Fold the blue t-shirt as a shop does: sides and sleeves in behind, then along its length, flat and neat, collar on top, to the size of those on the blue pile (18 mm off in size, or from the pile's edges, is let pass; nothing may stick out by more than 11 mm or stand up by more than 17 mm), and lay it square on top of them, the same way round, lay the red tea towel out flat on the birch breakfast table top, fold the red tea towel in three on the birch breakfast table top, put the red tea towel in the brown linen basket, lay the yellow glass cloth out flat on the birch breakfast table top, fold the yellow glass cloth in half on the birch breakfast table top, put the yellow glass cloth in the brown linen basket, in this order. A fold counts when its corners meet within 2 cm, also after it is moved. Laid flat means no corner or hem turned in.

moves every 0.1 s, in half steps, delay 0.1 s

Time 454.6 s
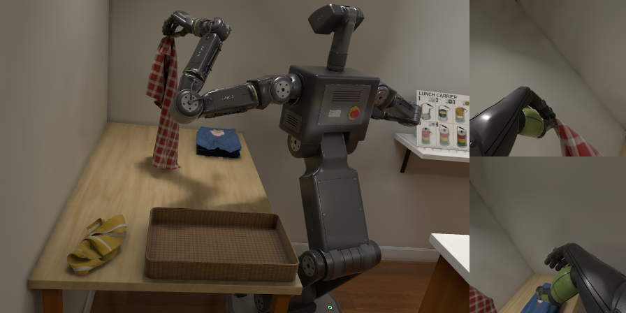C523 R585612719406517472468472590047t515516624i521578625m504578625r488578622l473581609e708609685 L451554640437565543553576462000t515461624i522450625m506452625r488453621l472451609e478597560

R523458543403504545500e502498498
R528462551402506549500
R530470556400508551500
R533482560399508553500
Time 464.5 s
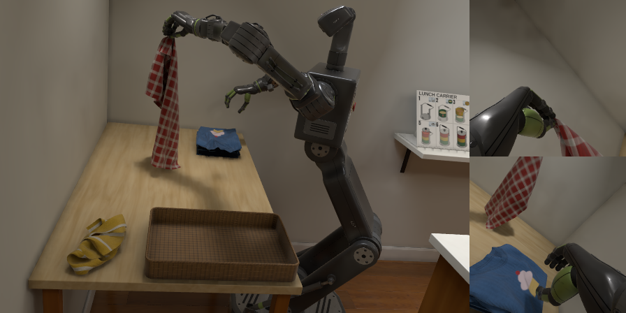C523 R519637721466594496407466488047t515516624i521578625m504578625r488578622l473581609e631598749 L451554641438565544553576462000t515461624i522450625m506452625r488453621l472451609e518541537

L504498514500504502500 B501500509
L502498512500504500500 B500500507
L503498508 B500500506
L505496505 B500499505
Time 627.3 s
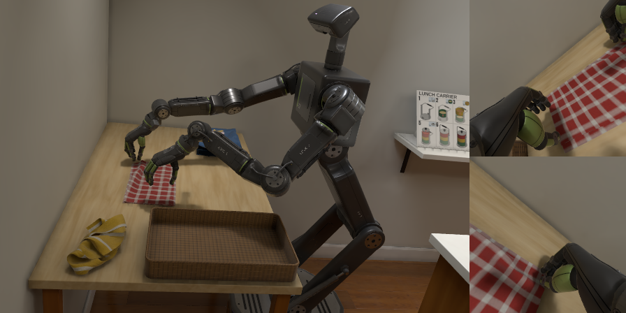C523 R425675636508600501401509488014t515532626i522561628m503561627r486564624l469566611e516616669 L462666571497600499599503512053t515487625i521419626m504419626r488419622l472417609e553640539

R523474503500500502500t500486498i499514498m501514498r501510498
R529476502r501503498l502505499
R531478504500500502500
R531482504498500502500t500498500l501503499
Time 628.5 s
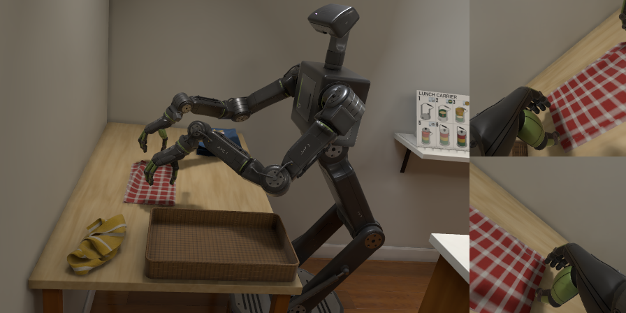C523 R442666637502600500401502488053t515513624i521580626m504581625r487581622l472583609e525630688 L462666571497600499599503512053t515487625i521419626m504419626r488419622l472417609e553640539

R533494503499500504500
R535496501499500504500
R533496503501500504500
R531496502
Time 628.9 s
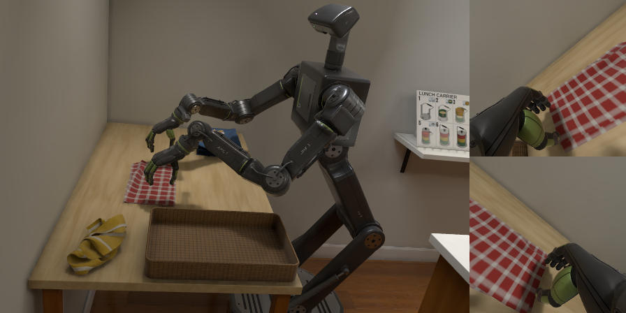C523 R450665638498600500401498488053t515513624i521580626m504581625r487581622l472583609e530633693 L462666571497600499599503512053t515487625i521419626m504419626r488419622l472417609e553640539

R527498502500500502500
R520498501
R514498500
hold
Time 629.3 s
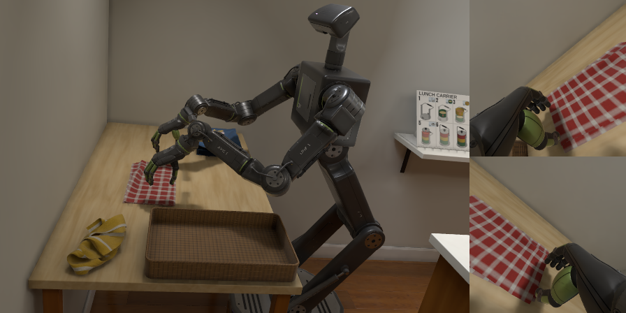C523 R455665638497600500401497488053t515513624i521580626m504581625r487581622l472583609e533635696 L462666571497600499599503512053t515487625i521419626m504419626r488419622l472417609e553640539

hold
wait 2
R502498500498500502500
R500498500
R500498500
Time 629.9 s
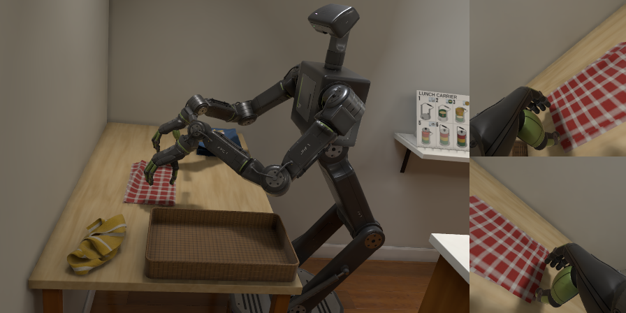C523 R455665638497600500401497488053t515513624i521580626m504581625r487581622l472583609e533636696 L462666571497600499599503512053t515487625i521419626m504419626r488419622l472417609e553640539

hold
hold
hold
R504502497t500506500i500495499m500495500r500495500l500495500 L502504502t500495500i500505500m500505500r500505500l500505500
R504508497e496498501 L505510505
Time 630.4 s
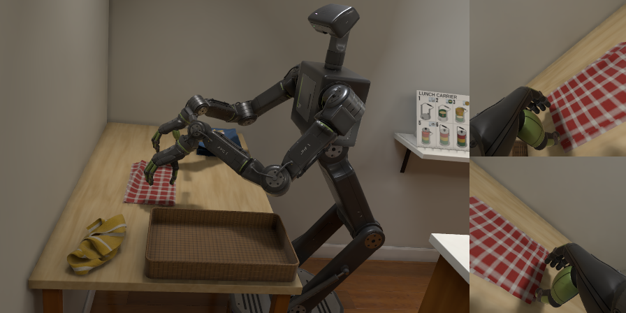C523 R455665638496600499401496488053t515513624i521580626m504581625r487581622l472583609e533636696 L462666571497600499599503512053t515487625i521419626m504420626r488419622l472417609e553640539

R505518495t500505500i500496500 L507516509t500499500i500502500m500501500
R505522493t500504500m501500500r500498500 L510522511t501492499i500505499m500503499
R507528491500498498500t500511499i500494500m500498500 L510528515t500500499i500502500m499501500
R507530491t500503500i500498500m500499500 L512532514t501493499i500506499m500503499
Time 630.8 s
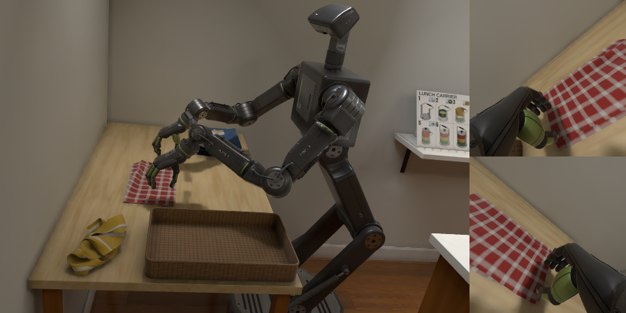C523 R455670637496600499401496488042t515519624i521575625m504576625r487576622l472578609e533636696 L463671573497600500599503512042t515481624i521425625m505424625r488424622l472422609e555642540

R507528491t500498500i500501500 L510528513t500502500i500499500m499500500
R505522491i500503500 L508522511
R503516495 L507516509m500499500
R504510497t500498500 L507510505
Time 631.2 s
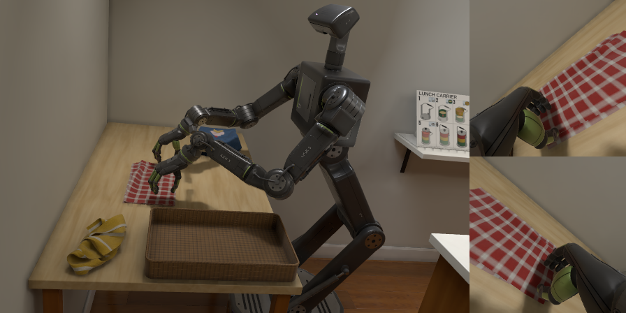C523 R456676635497600499401497488040t515520624i521575625m504575625r487576622l472578609e535638694 L465677576497600499599503512041t515481624i521425625m504425625r488424622l472422609e557644542

L504504501500500500500
hold
R502498500
hold
R502500500
R502510500 L502508500
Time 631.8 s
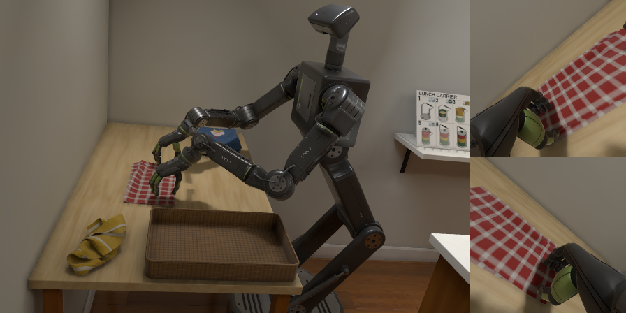C523 R456677635497600499401497488041t515519624i521575625m504575625r487576622l472578609e535639694 L465678576497600500599503512042t515482624i521425625m504424625r488424622l472422609e558645542

R502520500 L502520500
R502524500 L502524500
R502520500 L502520502
R502510500 L502512502
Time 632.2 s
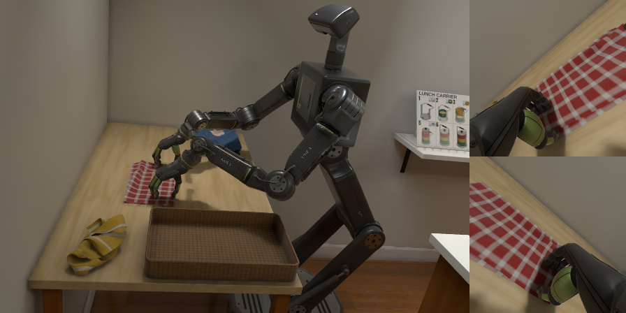C523 R456681635498600499401497488041t515519624i521575625m504575625r487576622l472578609e536640693 L465682576497600499599503512042t515482624i521425625m504424625r488424622l472422609e558645543

hold
L502502500
Rm500500501 Lm500501501
Rt500504500i500496500m500496500r500495500l500494500 Lt500496500i500505500m500504500r500505500l500505500
R502504500
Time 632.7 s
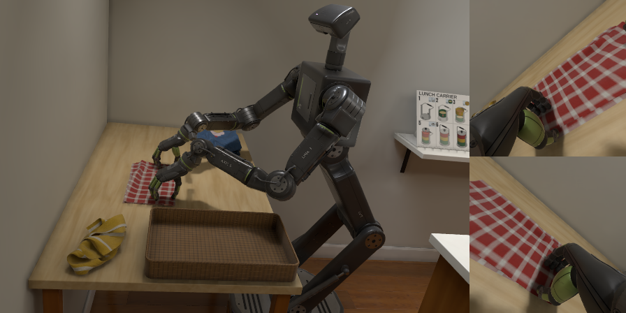C523 R456682635497600499401497488041t515519624i521575625m504575625r487576622l472578609e536640693 L465683576497600499599503512042t515482624i521425625m504425625r488424622l472422609e558646543

Ri500496500m500495500r500495500 Li500505500m500505500r500505500l500505500
Rt500504500i500496500m500496500r500495500l500495500 Lt500496500i500505500m500505500r500505500l500505500
Ri500496500m500496500r500495500l500495500 Li500505500r500505500l500505500
R502504502t500504500i500496500m500496500r500495500l500495500 L502504500t500497500i500505500m500505500r500505500l500505500
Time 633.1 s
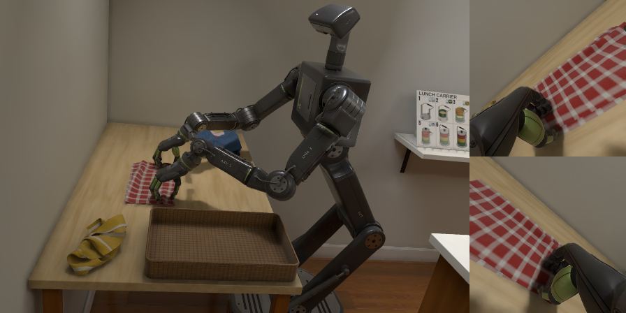C523 R456682635497600499401497488035t515521624i521571625m504570625r487570622l472572609e536640693 L465683576497600499599503512034t515478624i521429625m504429625r488430622l472428609e558646543

Rt500504500i500495500m500496500r500495500l501495500 Lt500496500i500506500m500505500r500505500l500505500
Rt500505500i500495500m500496500r500495500l501495500 Li500506500m500505500r500505500l500505500
R502504502502502500500i500495500m500496500r500495500l500495500 Lt500496500i500507500m500505500r500505500l500505500
Rt501500500i500495500m500496500r500495500l500495500 L504504499t500495500i500507499m500505500r500505500l500505500
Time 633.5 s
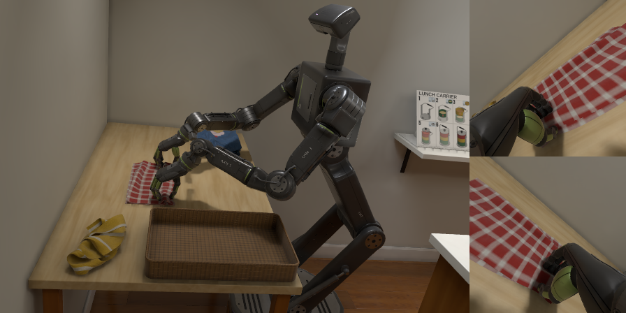C523 R456682635497600499401497488028t515523624i521566625m504566625r487564622l473565609e536640693 L465683576496600500599504512026t515475624i521434626m504435625r488437622l472434609e558645543

Ri500495500m500496500r500495500l500495500 Li500508499m500505500r500505500l500505500
Ri500494500m500496500r500495500l500495500 Lt500495500i500508499m500505500r500505500l500505500
Ri500494500m500496500r500494500l500495500 Lt500494500m500505500r500505500l500505500
Ri500494499m500496500r500494500l500495500 Lt500494500i500506500m500505500r500505500l500505500
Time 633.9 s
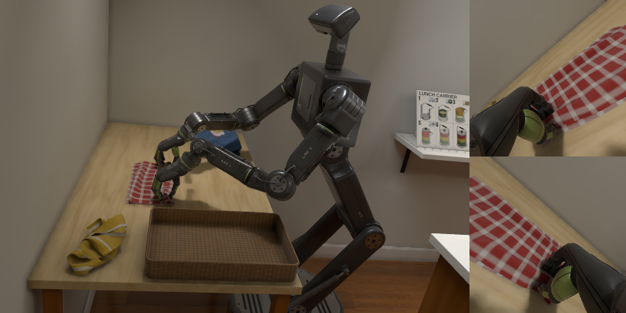C523 R456682635497600500401497488023t515523624i521561626m504561625r487558622l472559609e536640693 L465683576496600500599504512017t515472625i521440626m504441625r488443622l472440609e558646543

Ri500493499m500496500r500494500l500495500 Lt500493500i500507500m500505500r500505500l500505500
Ri500494499m500496500r500494500l500495500 Lt500497499i500504499m500505499r500505500l500505500
Ri500495500m500496500r500494499l500495500 Li500502499m500506500r500506500l500506500
Ri500495500m500496500 Lm500505500
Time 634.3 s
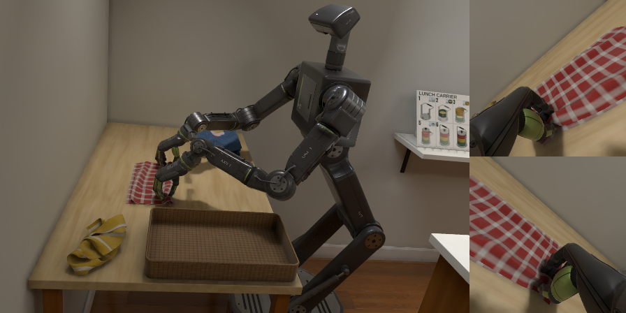C523 R456682635497600500401497488017t515523624i521554625m504556625r487551622l472553609e536640693 L465683576496600500599504512011t514471626i521443627m504446626r487448622l472447609e558645543

Ri500495499m500496500 Lm500505500l501503500
Ri500494499m500496501 Lt501494499i500503499m500501499
Rm500496500 Lt501490498i500505498m500501499
Rm500495500 Lt501486497i499507498m500502499
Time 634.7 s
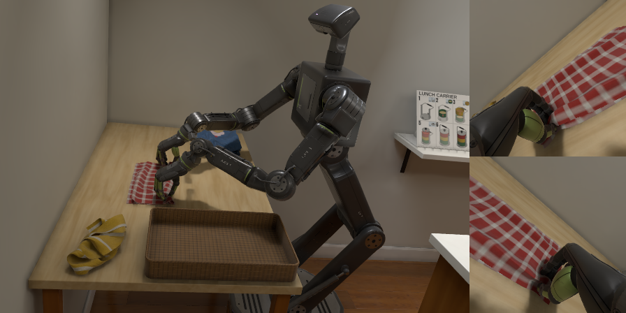C523 R456682635497600500401497488014t516522624i522550625m504552625r487547621l472550609e536640693 L465683576496600500599504512009t515470625i521444626m504450626r487453622l472451609e558645543

Rt499509500i499499500m500499500 Lm500502499
Rt500513498i499498499m500499499
Rt500518497i499495498m501498499 Lt501489497i500506498m500503499
R502506502i499494498m501496499
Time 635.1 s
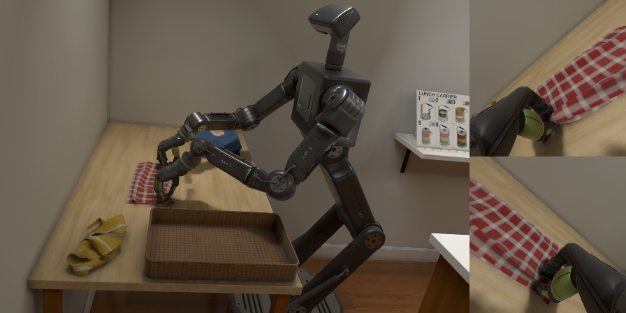C523 R456681635497600500401497488010t516524625i521548625m504550625r487547621l472550609e536640693 L465683576496600500599504512003t515466624i521447625m504449625r487453622l473451609e558645543

R500506502t499514497 L502506498
R500508502 L500506498m501504499
R498508502m500497499 L500506498
R498508502 L498506498
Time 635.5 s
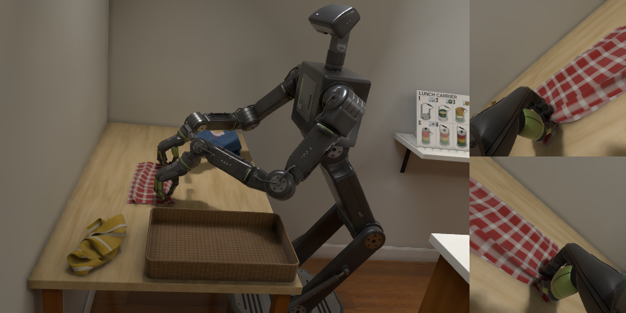C523 R456682635497600500401497488004t517529624i520547624m505548625r487547621l472550609e536640692 L465683576496600500599504512002t515465624i521448625m504450625r487453622l473451609e558645543

R496508501 L498506498
R496508503 L498506498
R496508503 L497506496
Ri500494498
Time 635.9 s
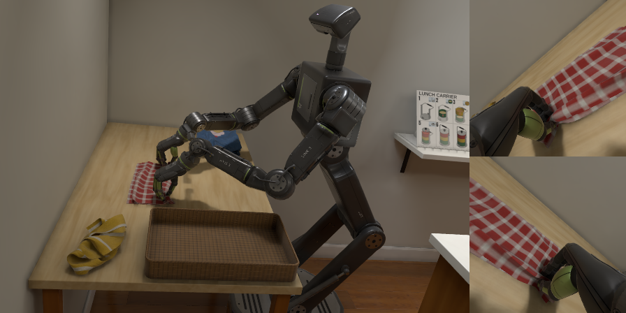C523 R455682634497600500401497488004t518529624i520547624m504547625r487547621l472550609e535640692 L464683576497600499599503512000t515465624i521448625m504451625r487453622l473451609e557645544

R496508503 L498506498
R496508503t498513497 L495506497
R496508503m500497499
R496508503 L497506496
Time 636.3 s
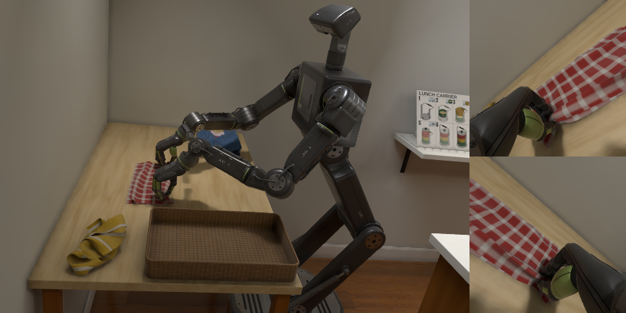C523 R454681634497600499401497488004t518528625i521546624m504547625r487547621l472550609e535639691 L463683576497600500599503512000t515465624i521448625m504451625r487453622l473451609e557645544

R496508503 L497506496
R496508503t498514497 L495506497
R496508503 L495506497
R496508503
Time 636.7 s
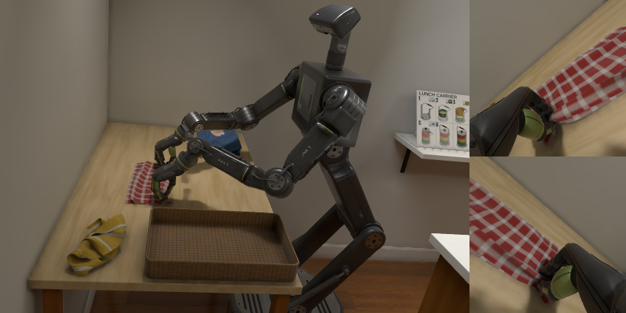C523 R453681634497600499401497488004t518528625i521546624m504546625r487547621l472550609e534639691 L462683576497600500599503512000t515465624i521448625m504451625r487453622l473451609e556644544

R496508503 L498506498
R496508503 L498506498
Rt498515496 L498506498
hold
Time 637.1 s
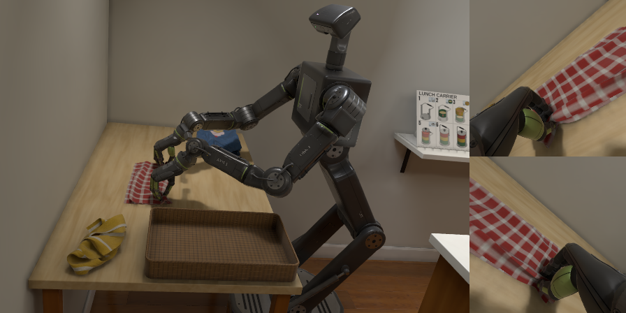C523 R452681634497600499401497488003t518528625i521546624m504546625r487547621l472550609e534639690 L461683576497600500599503512000t515465624i521448625m504451625r487453622l473451609e555644545

L500506498
R500508502
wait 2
R500504502500498500500t499517495i499494497m500496498 L502502498t502487496i499506498m500503499
R500500502t500527491i498489495m500494497 L500496498500498500500t503477491i499511495m500506497
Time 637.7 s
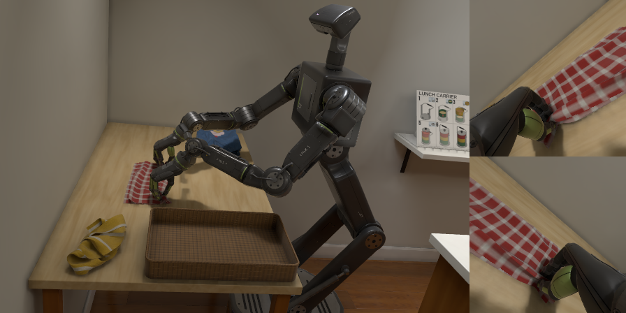C523 R452681634497600500401497488003t518528625i521546624m504546625r487547621l472550609e534639690 L461683576497600500599503512000t515465624i521448625m504451625r487453622l473451609e555644545

R500492500500498502500t501534486i498484492m501492495 L500490498500496500500t504470487i498515494m500508496
R500482500500496502500 L500480500t504470486i499515493
R500472500t501534486i496484492 L498472500500498502500
R498464498500498502500 L496466501t506469486i503517493m503510495
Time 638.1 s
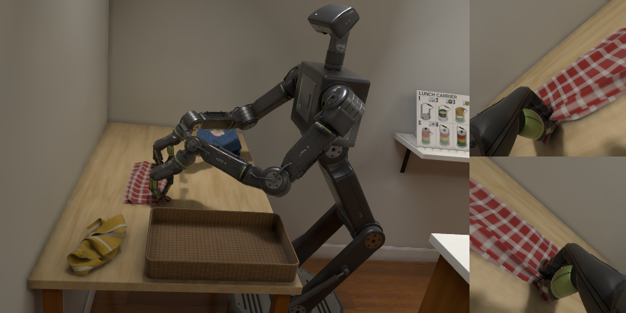C523 R452681634497600500401497487002t518530625i522547625m504547625r487547621l472550609e534638691 L460682576497600499599503514000t514464624i518449625m503451625r487453622l473451609e555644545

R496466499500500502500i498482491 L494466499500498502500m503510495
R492468499501500504500 L494468499
R490470499 L492470499499500504500
R490472499498500502500 L490470499
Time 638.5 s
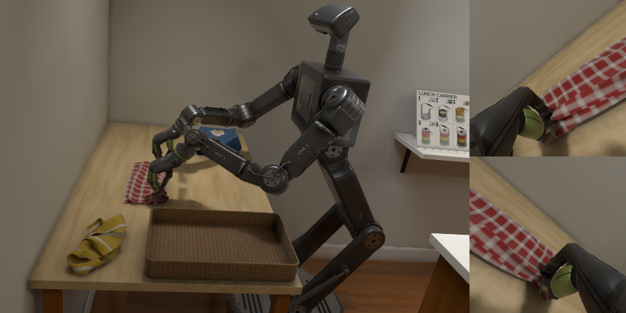C523 R450674634496600500401496486002t518531624i521548625m505547625r487547621l472550609e532637691 L459676576496600500599504515000t514464624i518449625m506450626r487453622l473451609e553642545

R492476497498500502500i497482491 L492476497m500511494
R493480497 L494480499500500502500
R494484499500500502500 L496486499
R496488501 L496488499500500502500
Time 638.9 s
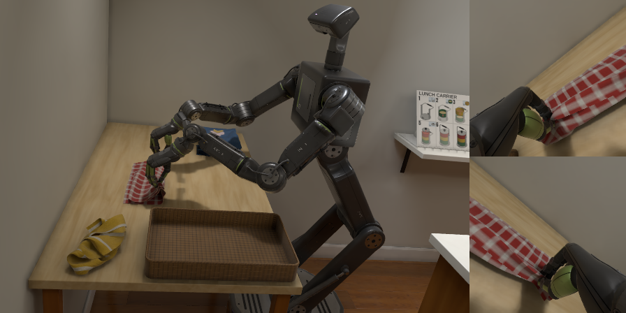C523 R448669633494600499401494485002t518531624i521549625m505547625r487547621l472550609e530635690 L456670575494600499599506515000t514464624i519449625m507450626r487453622l473451609e551640545

R500494500
hold
hold
hold
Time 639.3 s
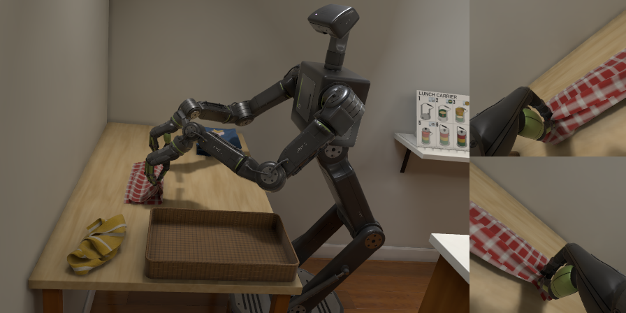C523 R447668633493600499401493485002t518531624i521549625m505547625r487547621l472550609e530634690 L456669575493600499599507515000t514464624i519449625m507450626r487453622l473451609e550640545

hold
hold
R504500499 L504500499
R506504501 L506504501
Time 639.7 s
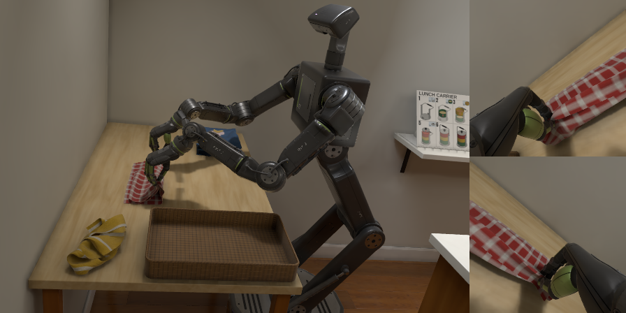C523 R447668633493600499401493485002t518531624i521549625m505547625r487547621l472550609e530634690 L456669575493600499599507515000t514464624i519449625m507450626r487453622l473451609e550640545

R508508501500500498500 L508510501500500498500
R508512501e500498502 L508512501e501498496
R508516501500500498500 L510516501502500498500
R510518503502500498500 L510518501502500498500
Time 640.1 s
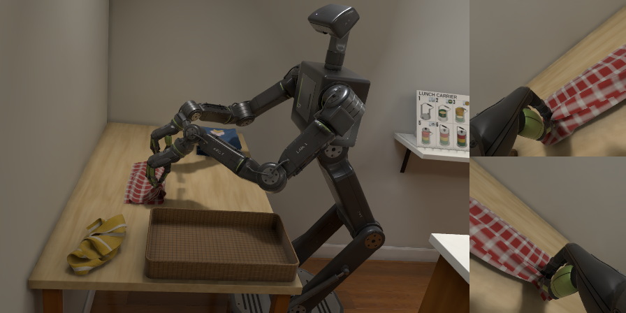C523 R448670633494600499401494485002t518531624i521549625m505547625r487547621l472550609e530635691 L457671575494600499599506515000t514464624i519449625m507450626r487453622l473451609e551640545

R512522502501500496500 L512522502499500496500
R510520501 L510522503
R510520501 L510520501500500498500
R510520501 L508518501
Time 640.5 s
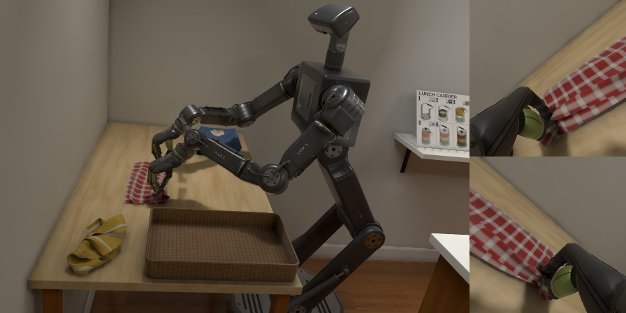C523 R450675634496600500401496485002t518531624i521549625m505547625r487547621l472550609e532636691 L459676576496600499599504515000t514464624i519449625m507450626r487453622l473451609e553642545

R508516501500500498500 L506516499
R504512501 L506514499
R504508499 L506510501
R504506499 L504506501
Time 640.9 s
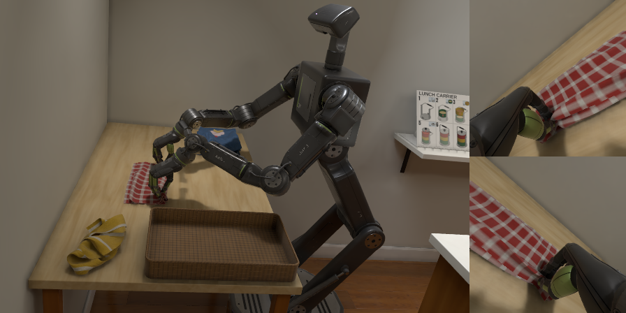C523 R451679634498600499401498485002t518531624i521549625m505547625r487547621l472550609e533637691 L460680576497600499599503515000t514464624i519449625m507450626r487453622l473451609e554643545

hold
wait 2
Rt500529489i498486494m499495497r500503501l499502501 Lt504473489i501514494m498509495r500497500l499497500
Rt498511496i500504500m498511500r500511502l497512502 Lt502493497i501497499m497494499r499486502l497486502
Rt497489500i500525502m499525501r499527502l498525502 Lt500517501i501480501m498475501r498471501l498473501
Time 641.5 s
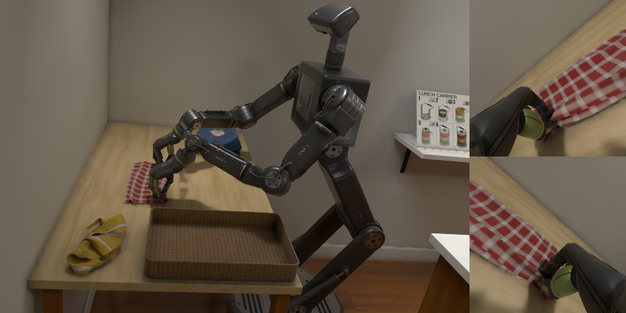C523 R452680634498600499401497485002t518532624i521549625m505547625r487547621l472550609e533638691 L460681576497600499599503515000t514464624i520449625m507450626r487452622l473451609e554643545

R504496501t497479500i500529500m500533501r500533501l502531499 L504498499t500524501i500474501m498472501r499470500l500472500
Rt498474501i499527499m501525499r501523499l503523498 Lt500528501i500472500m499479500r501478499
R502498502t499486500i500514498m500513499 Lt500515499i500484499m499488498r502490498l501490499
Ri500506499m500503499r501503498l501504499 Lt500505499l501494499
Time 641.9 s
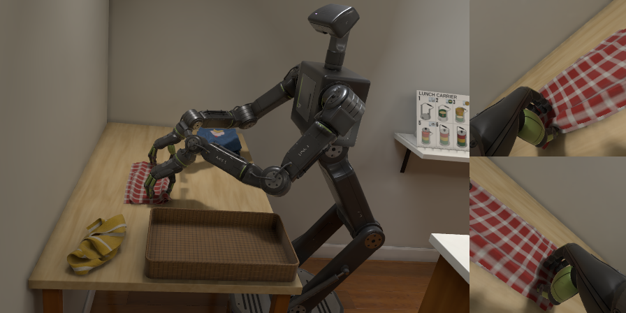C523 R452679634497600499401497485046t515516624i521575626m504579626r487579623l472580610e533638691 L460681576497600499599503515044t515483625i522426626m504424627r486421623l471422610e555643545

Rt500501500r500502499 Li500499500
Rt500501500 Lt500499500
hold
L502496500
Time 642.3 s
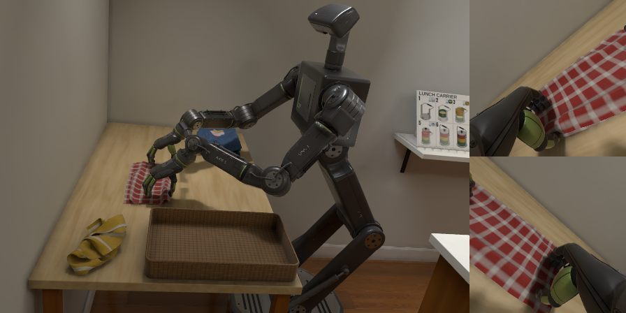C523 R452680634498600499401497485054t515512624i521581625m504582625r488582621l473584609e533638691 L460681576497600499599503515055t515488624i521419625m504419625r488418621l472416609e555643545

R506496499 L504496501
R508496499 L506496501
R508496501 L510496501
R508496503 L510496501
R508494503 L508496501
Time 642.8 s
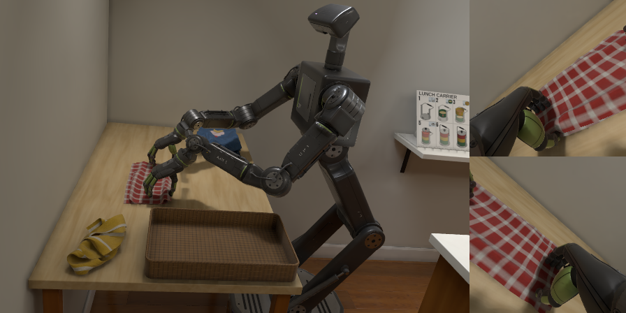C523 R453679634497600499401497485054t515512624i521581625m504582625r488582621l473584609e534638691 L461681576497600499599503515054t515488624i521419625m504419625r488418621l472416609e555644544

R508494501 L508496501
R508496501 L510496501
R510496501 L510496501
R510494501 L508494501
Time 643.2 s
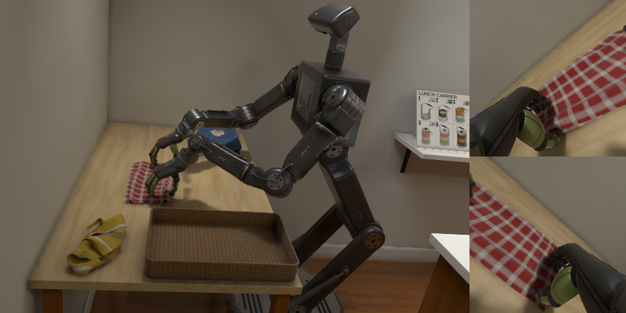C523 R454679634498600499401497485054t515512624i521581625m504582625r488582621l473584609e535638692 L463680576497600499599503515054t515488624i521419625m504419625r488418621l472416609e556644544

R508494501 L508494501
R508496501 L508496499
R508496501 L508496499
R508496499 L506496501
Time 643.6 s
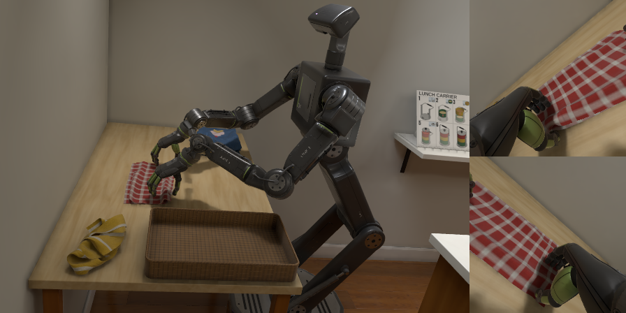C523 R456678634497600499401497485054t515512624i521581625m504582625r488582621l473584609e535639693 L464680576497600499599503515054t515488624i521419625m504419625r488418621l472416609e557645544

R506496499 L506496501
hold
R504498501 L504498499
hold
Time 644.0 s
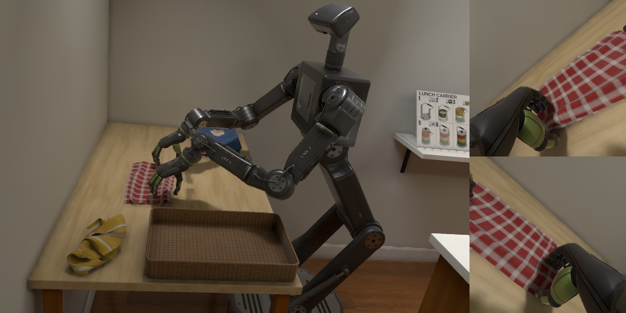C523 R457678634497600499401497485054t515512624i521581625m504582625r488582621l473584609e536639694 L465679576497600499599503515054t515488624i521419625m504419625r488418621l472416609e558645543

hold
hold
R502496500500500502500 L502494500
R502496500501502504500 L502492500500500502500
R502496500499502506500 L502488500501502506500
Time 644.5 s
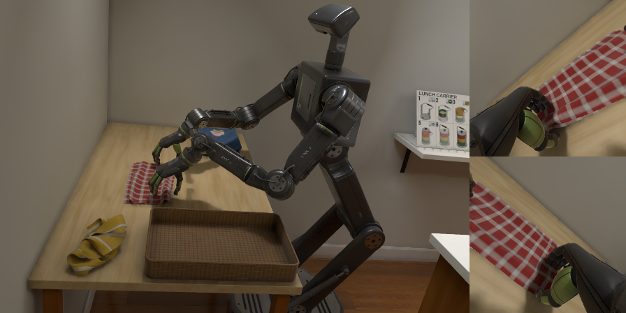C523 R457678634497600500401497486054t515512624i521581625m504582625r488582621l473584609e536639694 L465679576497600499599503515054t515488624i521419625m504419625r488418621l472416609e558645543

R502494500499502506500 L502486500499502508500
R502492502499502508500 L502484498497502508500
R501494504499502510500 L501482496499502508500
R501494504499502510500 L497482490499502510500
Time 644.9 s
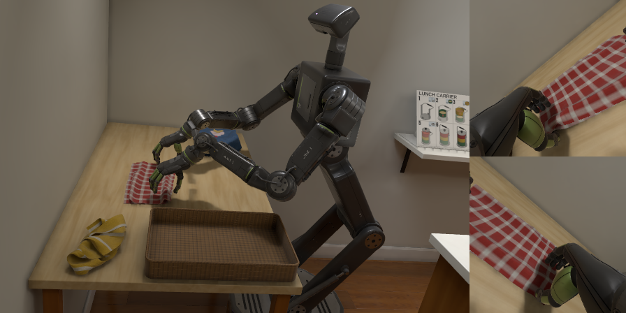C523 R457677634491600499401491487054t515512624i521581625m504582625r488582621l473584609e537640695 L465676576491600498599509513054t515488624i521419625m504419625r488418621l472416609e559645542

R499494504499502508500 L492484485499502508500
R495496505499500506500 L485492482499502504500
R493498505 L479496483
R492500503500500500500 L480504485500500502500
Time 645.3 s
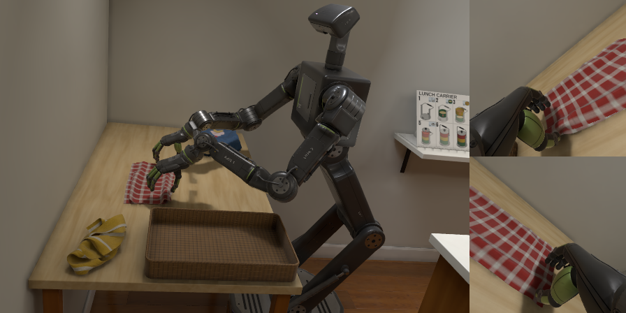C523 R456676635486599498402486488054t515512624i521581625m504582625r488582621l473584609e539641696 L463674573487599498598514512054t515488624i521419625m504419625r488418621l472416609e560645540

R494500503 L484508488
R498500500 L493514493
R502500500 L500514498
R502500500 L504512499
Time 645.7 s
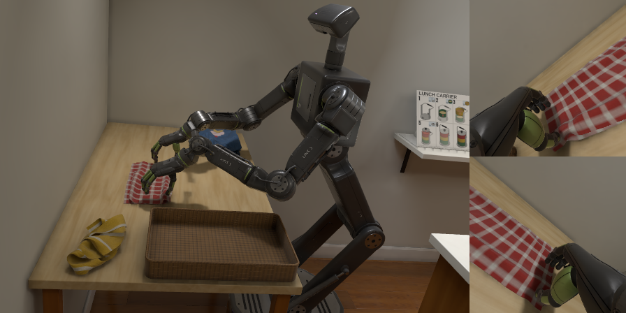C523 R454677636486599498402486488054t515512624i521581625m504582625r488582621l473584609e538641696 L459677571486599498598514512054t515488624i521419625m504419625r488418621l472416609e558644540

R502500500 L502508500
hold
L502500502
hold
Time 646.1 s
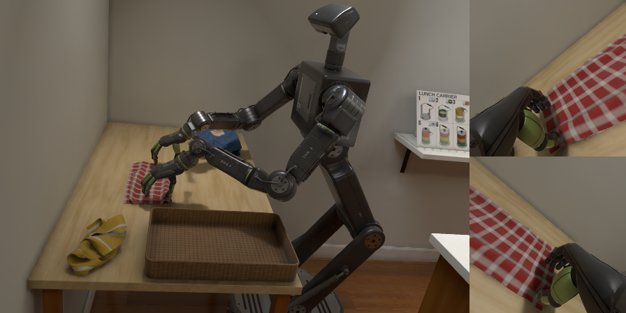C523 R454677636486599498402486488054t515512624i521581625m504582625r488582621l473584609e538641696 L459678571486599498598514512054t515488624i521419625m504419625r488418621l472416609e559644540

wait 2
R502506500 L502506500
R502514500 L502516500
R502518500 L502520500
R502514502 L502516500
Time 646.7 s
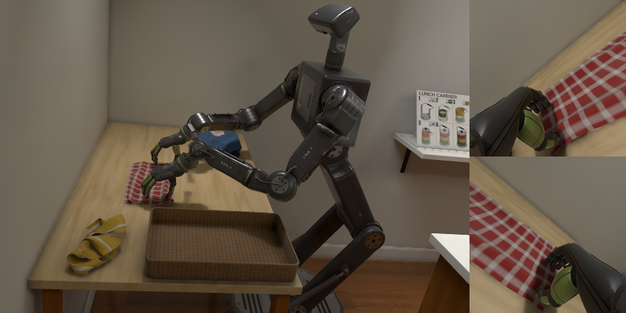C523 R454679636486599498402486488054t515512624i521581625m504582625r488582621l473584609e539641695 L459681571486599498598514512054t515488624i521419625m504419625r488418621l472416609e559645541

R502508502 L502508500
Lt501500501
hold
hold
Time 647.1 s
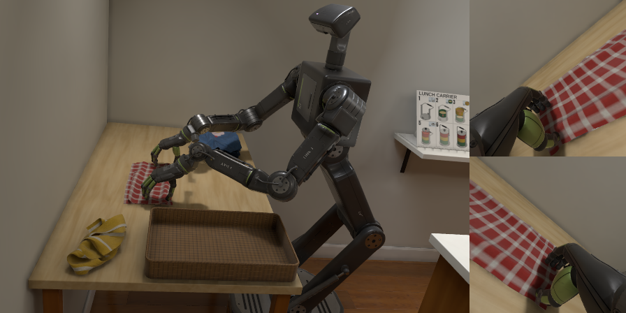C523 R454681636486599498402486488054t515513624i521581625m504582625r488582621l473584609e539641695 L459682571486599498598514512054t514487624i521419625m504419625r488418621l472416609e559645541

hold
R504504501t500499501 Lt502501500
R506504501 L506506499
R508504501 L510506499
R510504503t500497500 L514506500
